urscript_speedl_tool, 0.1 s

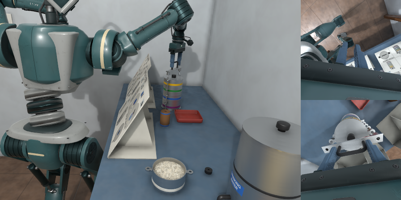R 156 249 1180, -2 100 1, -57 0 -82, 71. L -441 200 1092, 0 100 -1, 70 1 71, 18. Base. Camera 521, 2 38 93, 100 -5 0

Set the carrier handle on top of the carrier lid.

speedl(in_tool([0.000, 0.000, 0.000, 0.00, 0.00, 0.00]), a=5) # right
rq_move(121) # right
speedl(in_tool([0.000, 0.000, 0.000, 0.00, 0.00, 0.00]), a=5) # left
rq_move(214) # left
set_base([0.000, 0.000, 0.00])
